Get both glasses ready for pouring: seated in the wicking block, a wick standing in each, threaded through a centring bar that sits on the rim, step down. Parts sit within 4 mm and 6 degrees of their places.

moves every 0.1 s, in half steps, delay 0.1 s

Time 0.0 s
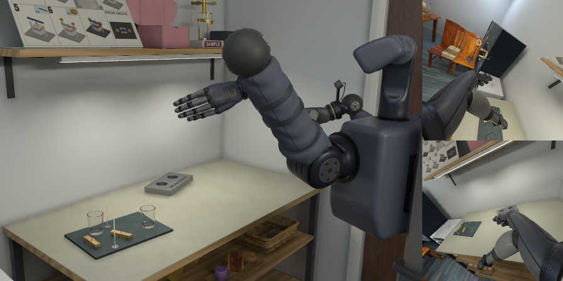C513 R572573608436554445431491572096t515488623i521606624m504606625r487607622l472604602e673611617 L487541538420539546549497587096t515512623i521394624m504394625r487393622l472396602e518506466

hold
R500496500 L500496500
R500488500e500488500 L500486500e500488500
R500474500e502474499 L500474500e500474500
R502462499e500464500 L502464499e500462500
R502454499e498456501 L502454499e501460497
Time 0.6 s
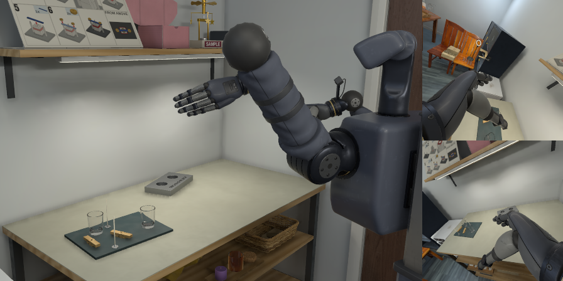C513 R572569608436554445431491572096t515488623i521606624m504606625r487607622l472604602e673608617 L487537538420539546549497587096t515512623i521394624m504394625r487393622l472396602e518503466

R500448500e496452505 L500448500e503458496
R500454500e497454504 L500454500e501458497
R500458500e500458500 L500460500e500460500
R500460500e500460500 L500460500e500460500
R500462500e502462499 L500462500e500460500
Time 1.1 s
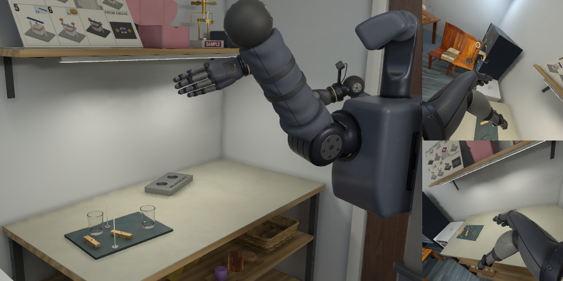C513 R572556608436554445431491572096t515488623i521606624m504606625r487607622l472604602e672596618 L487524538420539546549497587096t515512623i521394624m504394625r487393622l472396602e519492465

R500462500e500462500 L500460500e500460500
R500462500e502462499 L500462500e500460500
R500460500e500460500 L500462500e500460500
R500460500e500460500 L500462500e500460500
R500460500e500462500 L500460500e500460500
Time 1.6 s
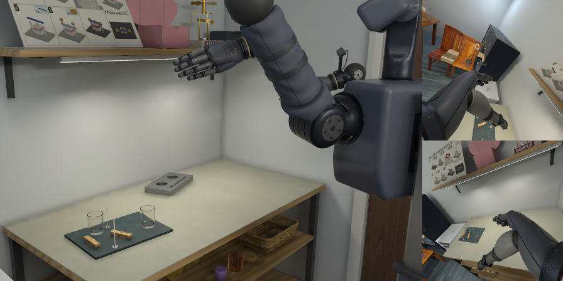C513 R572545608436554445431491572096t515488623i521606624m504606625r487607622l472604602e672585618 L487513538420539546549497587096t515512623i521394624m504394625r487393622l472396602e519481466

R500460500e500460500 L500460500e500460500
R500462500e502462499 L502460499e500460500
R502462499e502462499 L502462499e498460501
R502462499e501462497 L499462498e498460501
R500468500e504464495 L500468500e496460502
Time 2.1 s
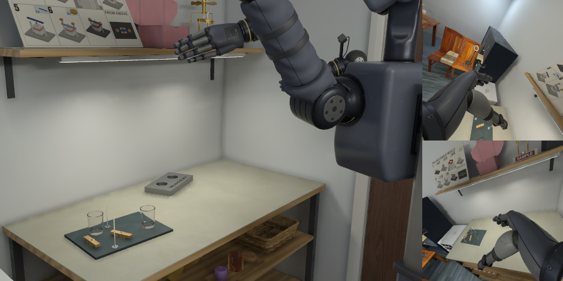C513 R572535608436554445431491572096t515488623i521606624m504606625r487607622l472604602e672574618 L487503538420539546549497587096t515512623i521394624m504394625r487393622l472396602e519470466

R499480498e504476495 L500478500e497468504
R500492500
hold
hold
hold
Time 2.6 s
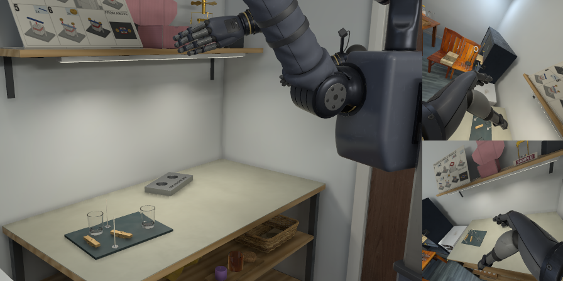C513 R572531608436554445431491572096t515488623i521606624m504606625r487607622l472604602e673569617 L487499538420539546549497587096t515512623i521394624m504394625r487393622l472396602e518464466

hold
hold
B500500506
B500500515
B500500527
R496498497 L498500496 B500500538
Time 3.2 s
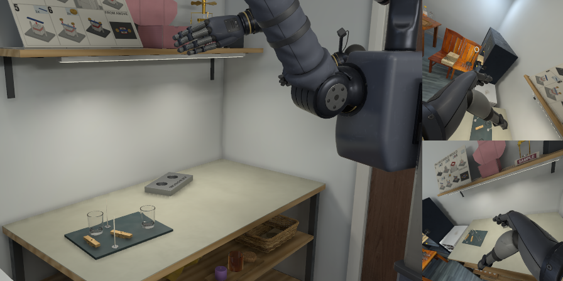C513 R570531608437554444430491571096t515488623i521606624m504606625r487607622l472604602e671569618 L487499536419538544547497588096t515512623i521394624m504394625r487393622l472396602e519464464

B500500548
B500500556
R499500498 L498500496 B500500563
B500500569
R499500498 B500500573
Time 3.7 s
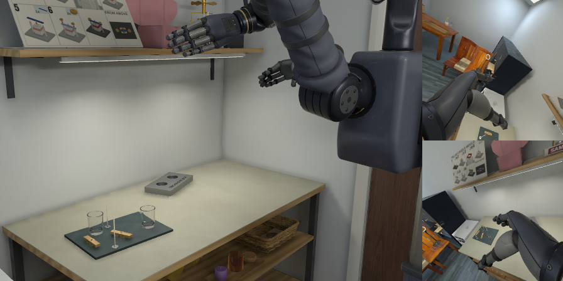C513 R552531596448554433418491557096t515488623i521606624m504606625r487607622l472604602e649569625 L483499510412539529530497595096t515512623i521394624m504394625r487393622l472396602e528464446

B500500577
B500500579
B500500580
B500500578
B500500575
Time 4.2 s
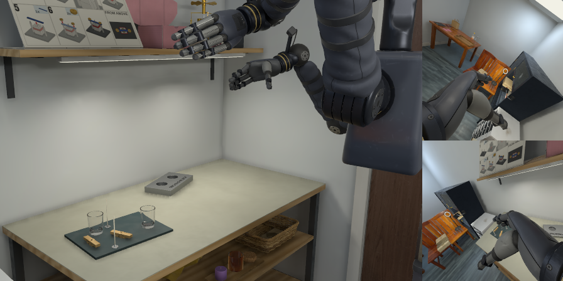C513 R528531572470554421405491531096t515488623i521606624m504606625r487607622l472604602e613569628 L487499470408539502501497600096t515512623i521394624m504394625r487393622l472396602e549464421

B500500571
B500500565
B500500557
B500500549
B500500540
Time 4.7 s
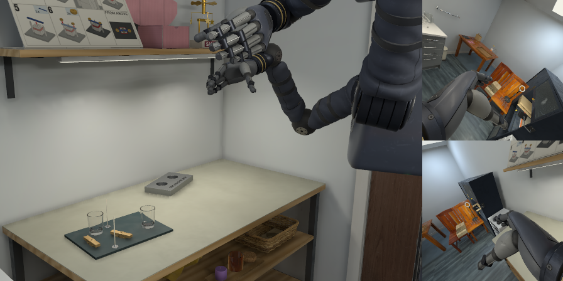C513 R514531546491554416401491505096t515488623i521606624m504606625r487607622l472604602e582569622 L501499437410539479476497597096t515512623i521394624m504394625r487393622l472396602e573464406

R502500504 B500500530
L500500504 B500500519
hold
R502500504 B507500501
L499498503 B519500499
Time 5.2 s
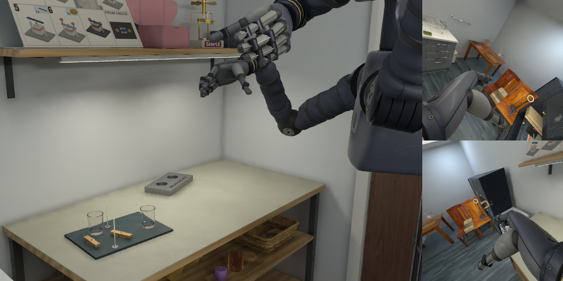C513 R511531535499554416401491495096t515488623i521606624m504606625r487607622l472604602e570569618 L508499426413539470466497594096t515512623i521394624m504394625r487393622l472396602e583464402

B533500500
B545500500
B554500500
B559500500
B560500500
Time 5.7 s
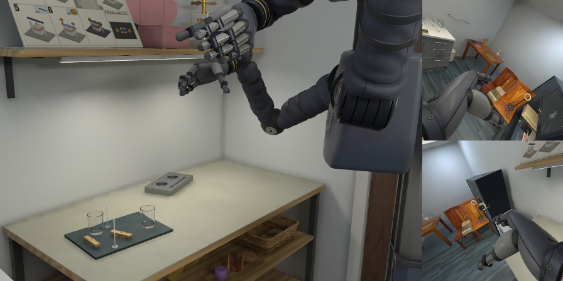C513 R493531540499554416400491496096t515488623i521606624m504606625r487607622l472604602e552569623 L490499430413538470466497594096t515512623i521394624m504394625r487393622l472396602e565464407

B557500500
B550500501
B540500501
B527500500
R508496498 B512500500
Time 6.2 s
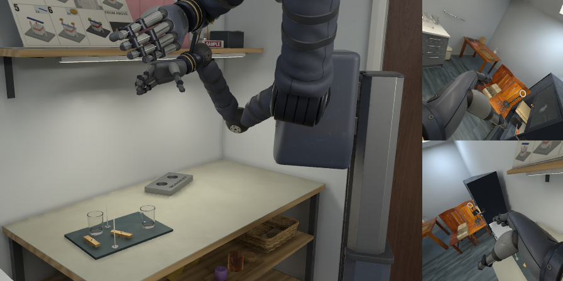C513 R464531547499554416400491495096t515488623i521606624m504606625r487607622l472604602e524569629 L461499437413539470466497594096t515512623i521394624m504394625r487393622l472396602e537464413

hold
hold
hold
hold
hold
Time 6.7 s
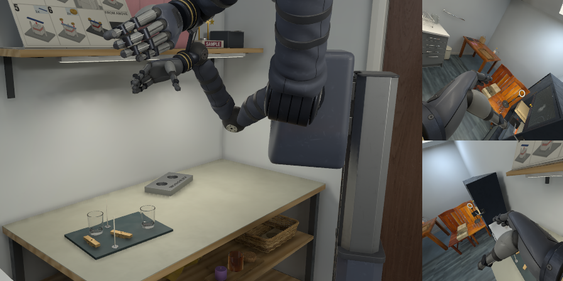C513 R463530547499554416401491495096t515488623i521606624m504606625r487607622l472604602e521569630 L460498438413538470466497594096t515512623i521394624m504394625r487393622l472396602e534464414

hold
hold
hold
hold
hold
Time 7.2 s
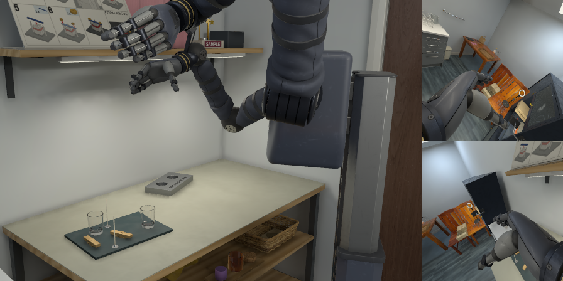C513 R462531548499554416401491495096t515488623i521606624m504606625r487607622l472604602e521569630 L459499438413538470466497594096t515512623i521394624m504394625r487393622l472396602e534464414

Ri499500500m500496500
Ri497500500m500476497r500484501l500495502
Ri496500500m501449480r500456492l502471507
Ri495500500m502445456r502438465l506442491
Rm502465456r503452448l507441463
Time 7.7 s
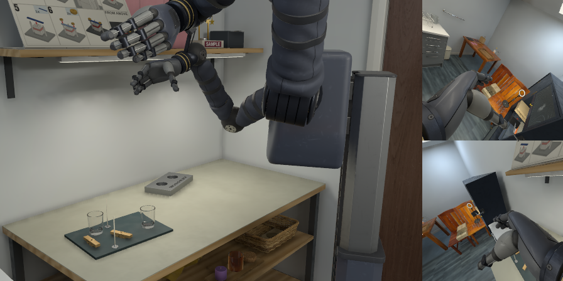C513 R462531548499554416400491495089t515488623i518606624m504579621r487587622l472595606e521569630 L459499438413539470466497594096t515512623i521394624m504394625r487393622l472396602e534464414

Rm501488473r502478457l505467455
Rm501497492l501493466
Rm500499495r500500495l500500489
Rr500500498l500500496
Rr500500498l500500498
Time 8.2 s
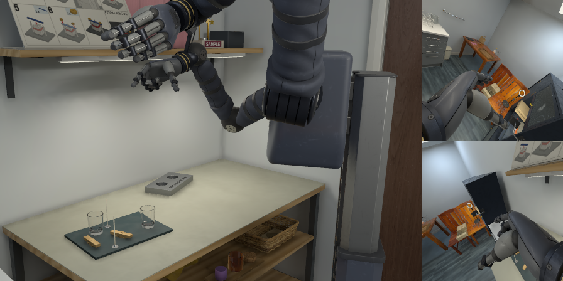C513 R462531548499554416400491495072t515488623i515605624m506543577r490539569l478539562e521569630 L459499438413539470466497594096t515512623i521394624m504394625r487393622l472396602e534464414

Rl501500498
Rr500500498l501500499
Rr500501499
Rr500501499
R502500499
R504498495495498498500
R508498489489496497500e506506499
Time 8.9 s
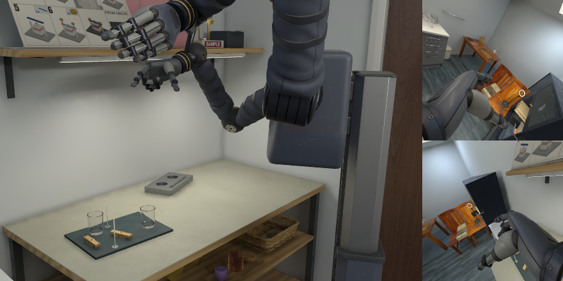C513 R462531548499554416400491495072t515488623i515605624m506544574r490540567l479539560e521569630 L459499438413539470466497594096t515512623i521394624m504394625r487393622l472396602e534464414

R512496485484494495500e510508502
R517492480476492492500e513512502
R521488475469488489500e515518499
R526484475461488486500e521522498
R528478476454488481500e524524499
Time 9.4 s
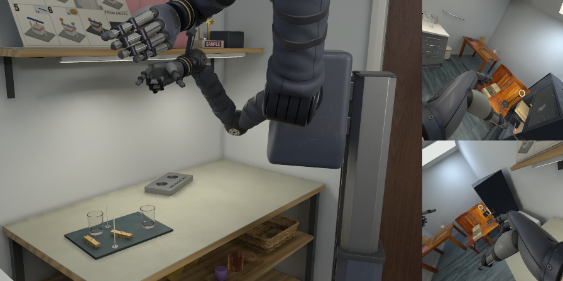C513 R467528542510534406401497489072t515488623i515605624m506544574r490540566l479539560e524572630 L459499438413539470466497594096t515512623i521394624m504394625r487393622l472396602e534464414

R530474480448486478500e529526499
R528466488441486474500e533526499
R524462499436488468500e537528497
R517462511430490462500e539530498
R505464527426490457500e543530496
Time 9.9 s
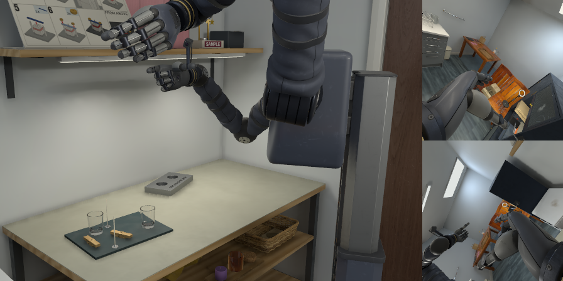C513 R474517539522477405404512475072t515488623i515605624m506544574r490540566l479539560e532579630 L459499438413539470466497594096t515512623i521394624m504394625r487393622l472396602e534464414

R493468542421492453500e545530495
R480480558419496448500e549530495
R467498571418500442500e554528495
R454520585417504435500e555526494
R447550593415506432500e557524493
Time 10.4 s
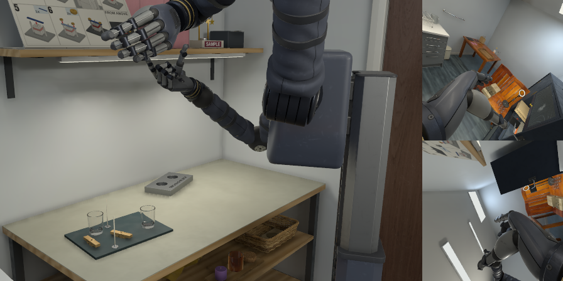C513 R468510555495414449417531455072t515488623i515605624m506544574r490540566l479539560e545586629 L459499438413539470466497594096t515512623i521394624m504394625r487393622l472396602e534464414

R445580594416510429500e557522493
R447612593418514425500e557518493
R458644588420518420500
R475670578420522420500
R499688566421524417500e556510491
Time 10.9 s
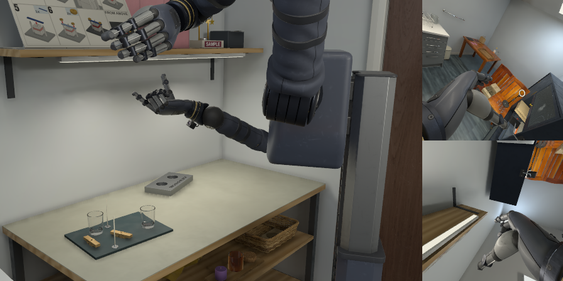C513 R453539583433429522436540434072t515488623i515605624m506544574r490540566l479539560e561591628 L459499438413539470466497594096t515512623i521394624m504394625r487393622l472396602e534464414

R521696552421526417500e550504496
R541686535418526421500e539500498
R550656517416526429500e526500498
R547616500418526442500e509500500
R542582485423526452500e496500500
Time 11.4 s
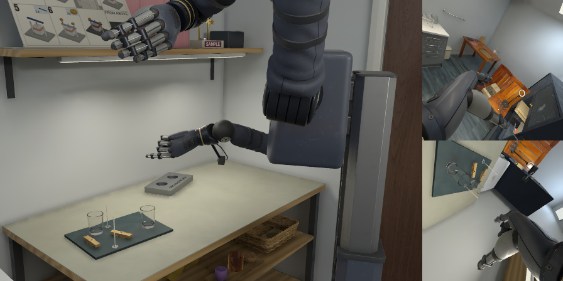C513 R461590594423520560445526421072t515488623i515605624m506544574r490540566l479539560e573593626 L459499438413538470466497594096t515512623i521394624m504394625r487393622l472396602e534464414

R535556477430524460500e489500501
R531538473437522465500e488500499
R530528471445520468500e488500499
R528520472453518470500e489500501
R525514474460516476500e490500503
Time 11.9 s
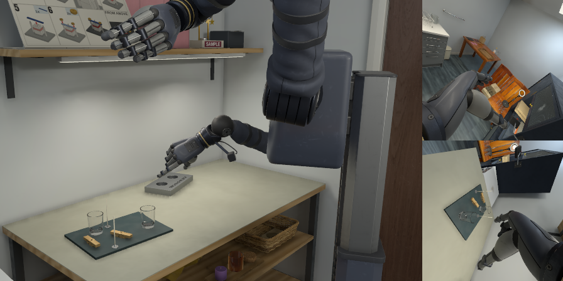C513 R471606587452576544433500426072t515488623i515605624m506544574r490540566l479539560e572593626 L459499438413538470466497594096t515512623i521394624m504394625r487393622l472396602e534464414

R522508477468512478500e492500502
R518506484476510483500e496500500
R513504486482508487500e497500499
R509502491489504492500e498500501
R504500495
